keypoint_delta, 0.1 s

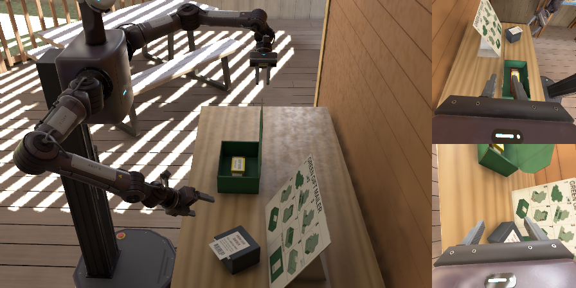R -71 990 1085, 67 62 41, 70 -71 -7, 85. L 171 776 1586, -7 65 -76, -100 0 9, 31. Base. Camera 1950, -1 56 83, 100 2 0

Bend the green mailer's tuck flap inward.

R533491518 L498523503 B500500500
